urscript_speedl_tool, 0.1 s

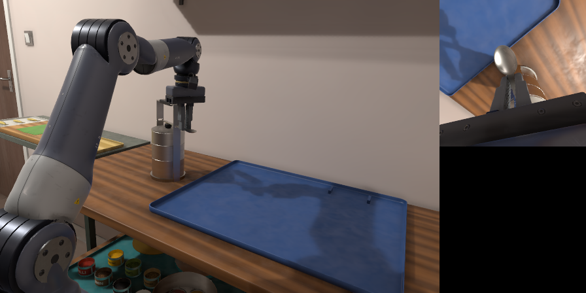R -97 200 907, -1 100 0, -80 0 -59, 11. Base. Camera 401, 1 28 96, 100 -5 0

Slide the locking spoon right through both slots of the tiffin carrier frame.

speedl(in_tool([-0.074, 0.000, -0.001, 0.00, 0.00, 0.00]), a=5)
rq_move(255)
set_base([0.000, 0.000, 0.00])
